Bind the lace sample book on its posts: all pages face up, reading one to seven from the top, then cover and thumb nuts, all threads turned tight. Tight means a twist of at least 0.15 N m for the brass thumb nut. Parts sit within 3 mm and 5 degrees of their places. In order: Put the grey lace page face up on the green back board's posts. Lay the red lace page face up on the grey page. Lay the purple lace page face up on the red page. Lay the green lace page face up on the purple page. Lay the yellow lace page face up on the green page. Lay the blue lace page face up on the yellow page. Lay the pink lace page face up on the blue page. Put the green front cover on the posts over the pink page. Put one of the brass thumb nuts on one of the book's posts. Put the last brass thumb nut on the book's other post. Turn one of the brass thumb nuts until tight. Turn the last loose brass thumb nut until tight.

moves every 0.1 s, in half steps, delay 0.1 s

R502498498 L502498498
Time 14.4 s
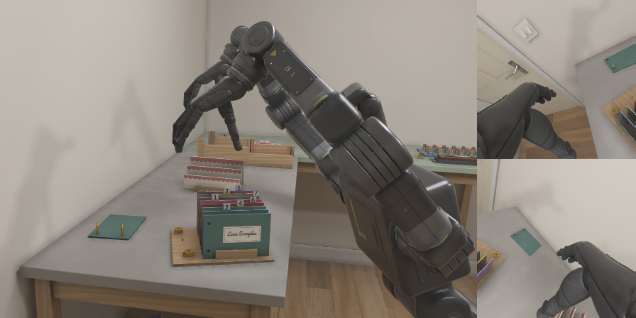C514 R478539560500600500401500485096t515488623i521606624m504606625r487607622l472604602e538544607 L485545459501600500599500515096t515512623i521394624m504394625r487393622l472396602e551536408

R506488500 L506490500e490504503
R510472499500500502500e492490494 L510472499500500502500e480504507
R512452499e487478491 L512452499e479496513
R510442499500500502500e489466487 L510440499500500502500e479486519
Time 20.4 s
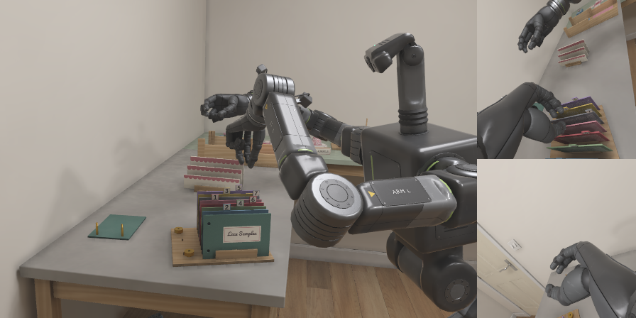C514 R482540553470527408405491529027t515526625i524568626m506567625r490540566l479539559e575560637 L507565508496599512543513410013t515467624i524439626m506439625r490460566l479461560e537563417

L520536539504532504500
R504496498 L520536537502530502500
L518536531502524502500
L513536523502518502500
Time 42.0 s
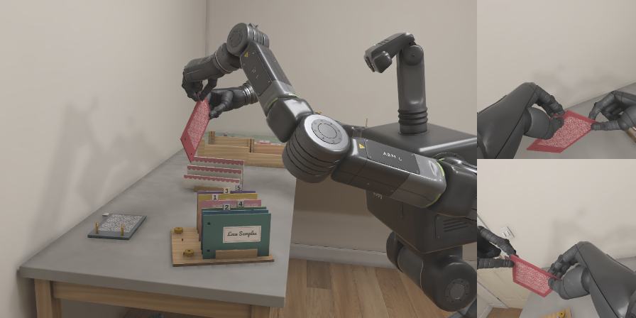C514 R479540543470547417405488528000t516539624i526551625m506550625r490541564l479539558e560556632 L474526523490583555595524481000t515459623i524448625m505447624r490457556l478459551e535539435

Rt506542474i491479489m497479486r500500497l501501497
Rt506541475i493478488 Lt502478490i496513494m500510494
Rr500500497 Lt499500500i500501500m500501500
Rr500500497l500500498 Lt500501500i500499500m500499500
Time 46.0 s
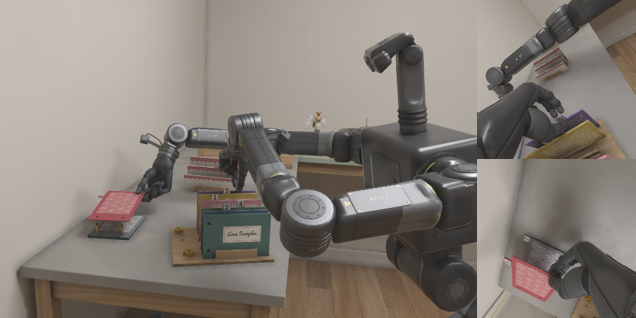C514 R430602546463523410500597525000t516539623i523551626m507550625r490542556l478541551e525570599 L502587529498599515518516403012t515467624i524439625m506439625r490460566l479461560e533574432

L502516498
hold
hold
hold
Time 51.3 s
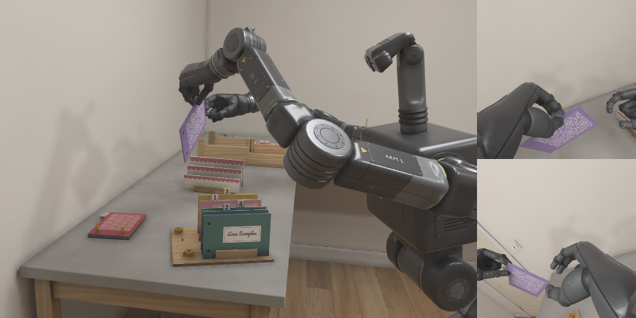C514 R482540553470526408405490528028t515525624i524568625m506568625r490541566l479540559e576559638 L473529519491583556595524481000t515458624i522447625m507447625r490457556l478458550e535541432

R489508477498496500500t500505500i500496500m500495500
R482514463496494498500
R481514455496494498500i500496500m500495500
R483512453t499504500i500496500m500495500
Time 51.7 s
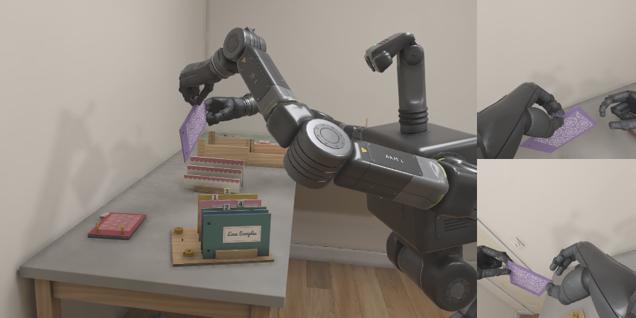C514 R479543547474524407404492525019t516530624i524564625m506563625r490541566l479540559e570559636 L473529519491583556595524481000t515458624i522447625m507447625r490457556l478458550e535541432

R490508457t499504500i500496500m500495500
R494504468i500496500m500495500
R499500480t500504500i500495500m500495500
Rt500504500i500495500m500495500
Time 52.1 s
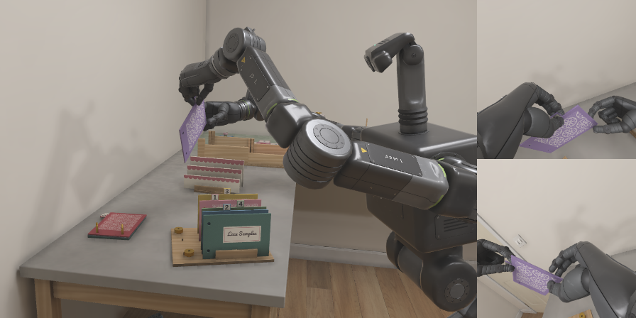C514 R477544540474524407403492525009t515534624i524559625m506557625r490541566l479540559e564559634 L473529519491583556595524481000t515458624i522447625m507447625r490457556l478458550e535541432

Rt500504500i500495500m500495500
R502498498t500504500i500495500m500495500
Rt500504500i500495500
Rt500501500i500498500m500498499
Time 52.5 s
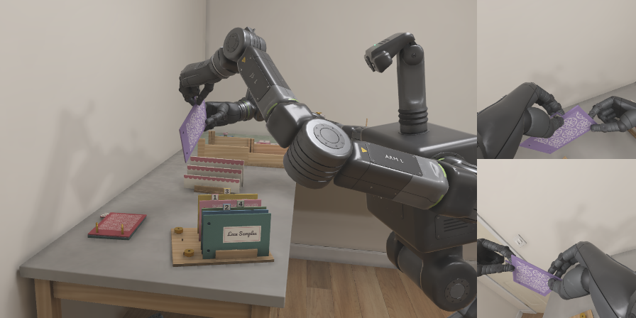C514 R477544540474524407403492525001t515537625i524553626m507552626r490541566l479540559e564559634 L473529519491583556595524481000t515458624i522447625m507447625r490457556l478458550e535541432

Rt502517494i498493497m499491495r500500498l500500499
Rt505533483i496486493m498484490r500500497l500500497
Rt507543473i495480489m497478485l501500497
Ri495481489r500500497
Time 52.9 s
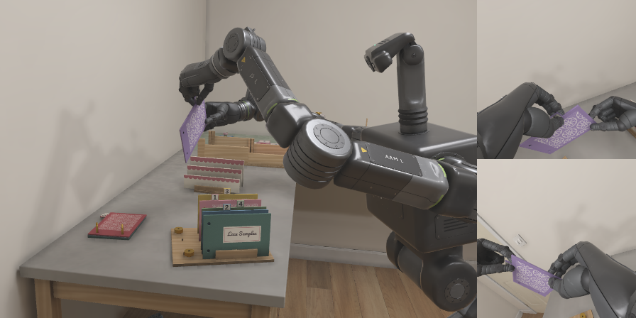C514 R477544540474524407403492525000t515540624i524552625m507552625r490541564l479540557e564559633 L473529519491583556595524481000t515458624i523446625m507447625r490457556l478458550e535541432

Ri495479489m497477485r500500497l501501498
Rl500500498
Rt506540475r500500497l500500498 Lt502477490i498511496m498512494
Rr500500497l500500498 Lt499500500i500501500m500501500
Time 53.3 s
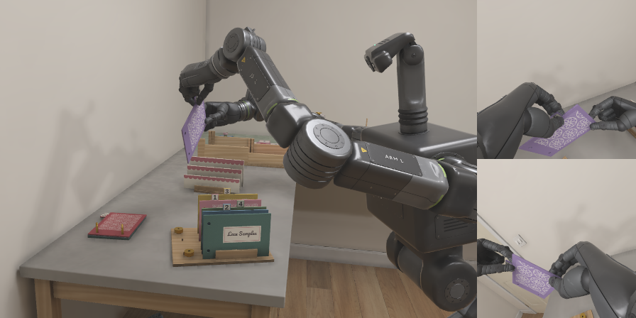C514 R477544540474524407403491525000t515541623i522552625m506552625r490541561l479540554e564559633 L473529519491583556595524481000t515458624i522446625m506447625r490457556l478458550e535541432

Lt500501500i500499500m501499500
Rr500501497l500501498 Lt501501500m502498500
Lt500501499i500498499m501498499
Lt500502499i500498499m500497499
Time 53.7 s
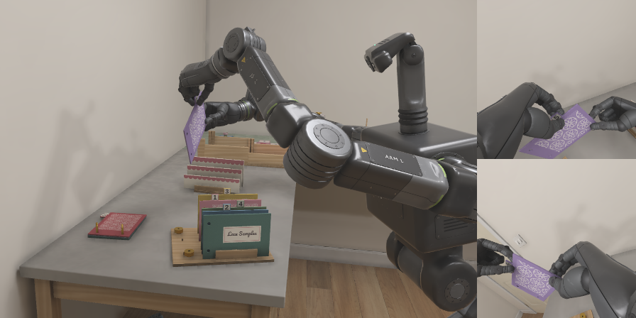C514 R477544540474524407403492525000t515541623i522552625m506551625r490541557l479541552e564559634 L473529519491583556595524481002t515461624i523444625m506445625r490457556l478458550e535541432

Lt500505500i500494500m500494500r500502504l500501503
Rr499501499l500501499 Lt500505500i501495500
Lt500504501i501497501r500502507l501502506
Li501500500m500499500l500501503
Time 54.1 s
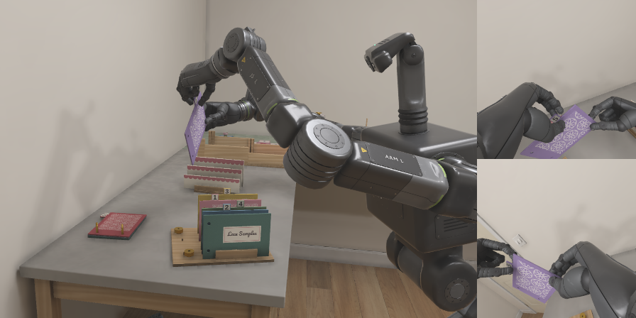C514 R477544540474524407403492525000t515541623i522553625m506551625r490542556l478542551e564559634 L473529519491583556595524481012t515466624i523438625m506439625r490459560l478459554e535541432

R504500500 L504494496l501502504
R504504502 L504488492i500501500r500500502l501501503
R502510506 L501480488r500500502
R500518508498502498500 L501474482500502500500l500500502
